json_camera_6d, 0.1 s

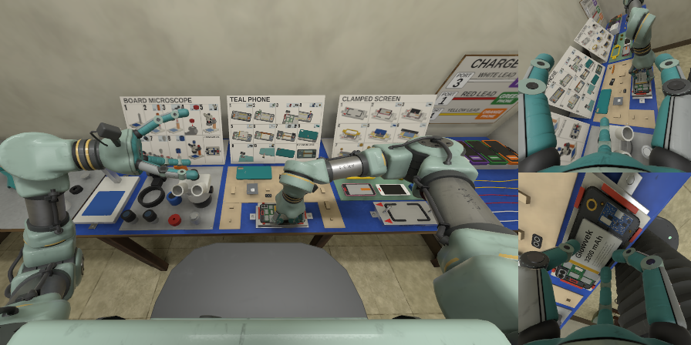R 93 154 603, -1 61 79, 2 79 -61, 43, tips 0 -47 147, 17 12 146, -17 12 146. L -168 -51 400, 90 -10 43, 38 68 -63, 142, tips 0 82 147, 71 -41 147, -71 -41 147. Base. Head 0 49. Camera 599, 0 -66 -75
{"right": {"position": [0.093, 0.154, 0.603], "rotation": [1.000, -0.015, 0.020, 0.024, 0.792, -0.609], "gripper": 0.043, "thumb": [0.000, -0.047, 0.147], "index": [0.017, 0.012, 0.146], "middle": [-0.017, 0.012, 0.146]}, "left": {"position": [-0.168, -0.051, 0.400], "rotation": [0.227, -0.727, -0.649, 0.380, 0.679, -0.628], "gripper": 0.142, "thumb": [0.000, 0.082, 0.147], "index": [0.071, -0.041, 0.147], "middle": [-0.071, -0.041, 0.147]}, "base": [0.000, 0.000, 0.000], "head": [-0.002, 0.850]}

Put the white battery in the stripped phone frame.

{"right": {"position": [0.093, 0.158, 0.605], "rotation": [1.000, -0.016, 0.020, 0.024, 0.788, -0.615], "gripper": 0.052, "thumb": [0.000, -0.028, 0.144], "index": [0.033, 0.016, 0.151], "middle": [-0.034, 0.017, 0.151]}, "left": {"position": [-0.168, -0.051, 0.400], "rotation": [0.228, -0.726, -0.649, 0.380, 0.680, -0.627], "gripper": 0.142, "thumb": [0.000, 0.082, 0.147], "index": [0.071, -0.041, 0.147], "middle": [-0.071, -0.041, 0.147]}, "base": [0.000, 0.000, 0.000], "head": [-0.004, 0.848]}
